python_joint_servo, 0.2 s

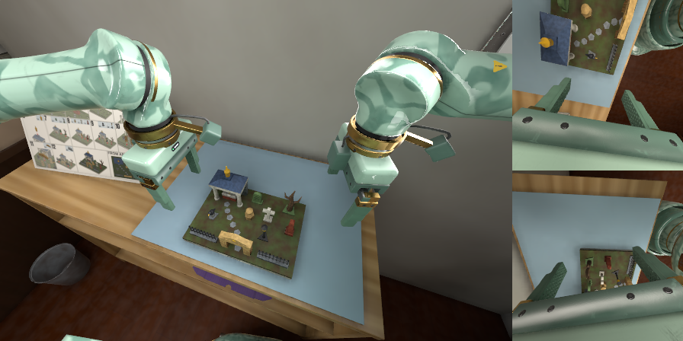R joints 117 37 -94 121 -111 107 -45, 415 -126 981, 0 0 -100, -100 -6 0, 110. L joints 110 50 -86 129 139 -116 16, 395 184 980, 0 -1 -100, -98 21 0, 85. Torso joints 248. Base. Camera 183 10 1281, 66 8 -74, 12 -99 0
right.servo_j([2.035, 0.650, -1.645, 2.108, -1.945, 1.868, -0.783])
right.gripper.move(0.110)
left.servo_j([1.913, 0.869, -1.496, 2.245, 2.427, -2.025, 0.285])
left.gripper.move(0.085)
torso.move(0.248)
base.move(0.000, 0.000, 0.000)

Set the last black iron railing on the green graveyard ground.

left.servo_j([1.920, 0.865, -1.502, 2.236, 2.435, -2.034, 0.286])
left.gripper.move(0.110)
